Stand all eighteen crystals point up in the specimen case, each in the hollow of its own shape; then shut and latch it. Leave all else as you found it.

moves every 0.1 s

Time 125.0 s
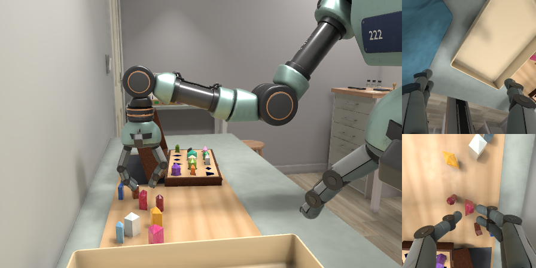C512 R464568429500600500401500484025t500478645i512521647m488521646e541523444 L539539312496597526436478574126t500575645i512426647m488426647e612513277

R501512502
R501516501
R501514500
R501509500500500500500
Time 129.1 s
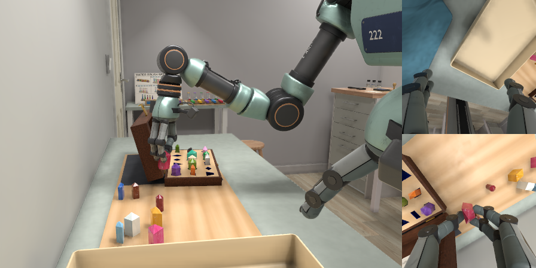C512 R474556447489599492468489406009t500485645i512515646m488507646e552529465 L539539312496597526436478574126t500575645i512426647m488426647e612513277

R511499512502481501500
R511498512502480501500
R511498511501481501500
R511498510502481502500
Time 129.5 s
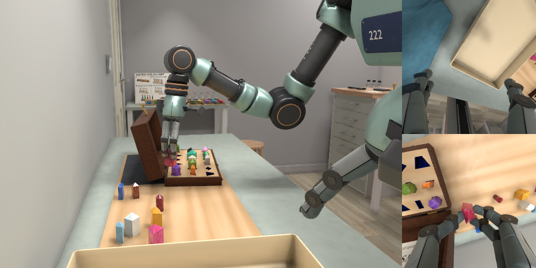C512 R479556452489599491496491400009t500485645i512515646m488507646e555530472 L539539312496597526436478574126t500575645i512426647m488426647e612513277

R511498510502481502500
R511498511502480501500
R511498510502481500500
R511499510502481500500
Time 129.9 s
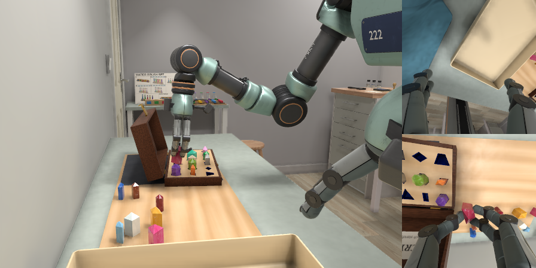C512 R483555456490599491525494403009t500485645i512515646m488507646e559529479 L539539312496597526436478574126t500575645i512426647m488426647e612513277

R511499510502481501500
R511499510502480501500
R511498510503480500500
R511499509503481500500
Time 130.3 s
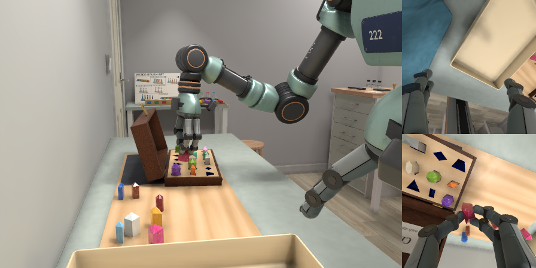C512 R487555460492599493552498415009t500485645i512515646m488507646e562528485 L539539313496597526436478574126t500575645i512426647m488426647e612513277

R511499509502481500500
R511499509502481500500
R511499509502481499500
R511499509503480499500
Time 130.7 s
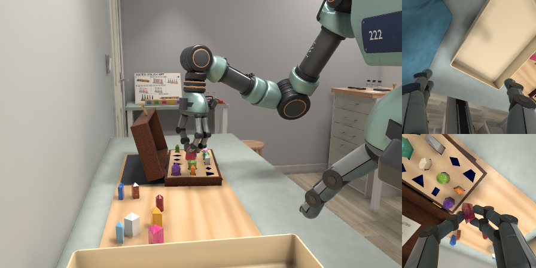C512 R492555464495600494574500433009t500485645i512515646m488507646e565526491 L539539313496597526436478574126t500575645i512426647m488426647e612513277

R512500509503480500500
R511500508502481500500
R511500508502481499500
R511501509502481499500
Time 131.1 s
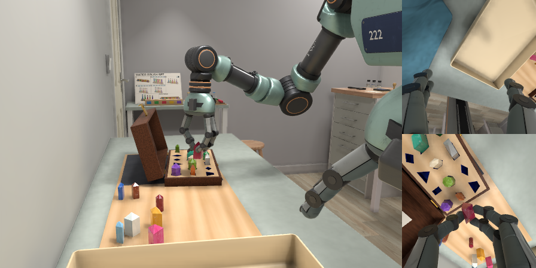C512 R496556467497600496590501457009t500485645i512515646m488507646e568523496 L539539313496597526436478574126t500575645i512426647m488426647e612513277

R512502509502480499500
R512503509502481499500
R511504509502481499500
R511507509502481499500
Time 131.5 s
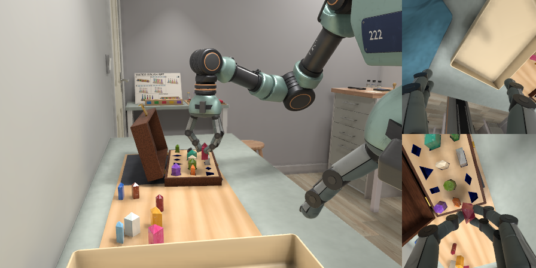C512 R501557471499600499599501485009t500485645i512515646m488507646e571521502 L539539313496597526436478574126t500575645i512426647m488426647e612513277

R511512508501482499500
R510517507501484500500
R507517506501490500500
R504513503501495500500
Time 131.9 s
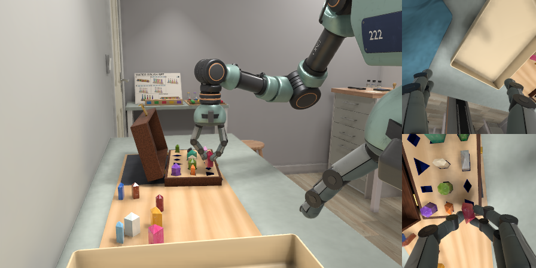C512 R504564474500600500600500505009t500485645i512515646m488507646e576520504 L539539313496597526436478574126t500575645i512426647m488426647e612513277

R502507501500498500500
R501502500
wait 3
Ri500492497m500496498
R501499499
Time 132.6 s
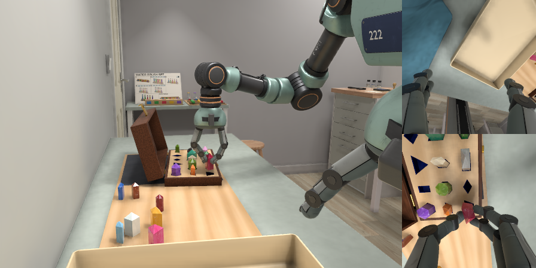C512 R504566474500600500600500506009t500485645i512515646m488507646e577520503 L539539313496597526436478574126t500575645i512426647m488426647e612513277

hold
hold
hold
R501499499500505500500
R501499498501511499500
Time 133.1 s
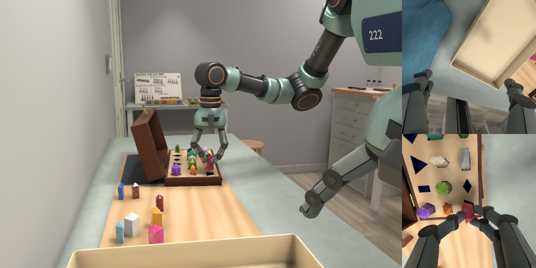C512 R504566473500600500600500503009t500485645i512514646m488507646e577521503 L539539313496597526436478574126t500575645i512426647m488426647e612513277

R500499498501513499500
R500499498501513499500
R501499499500508500500
hold
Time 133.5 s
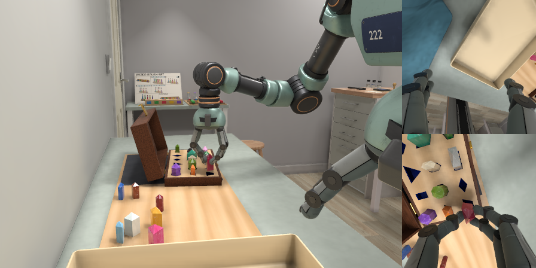C512 R504566472502600501599499486009t500485645i512514646m488507646e576523500 L539539312496597526436478574126t500575645i512426647m488426647e612513277

hold
hold
R501504500501500500500
R501508501
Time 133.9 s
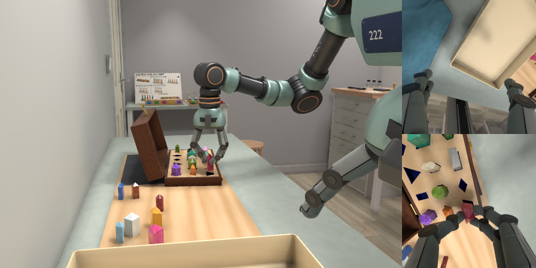C512 R504567473501600501599499486009t500485645i512514646m488507646e576523500 L539539313496597526436478574126t500575645i512426647m488426647e612513277

R501509501
R501509501
R501509500
R501508500
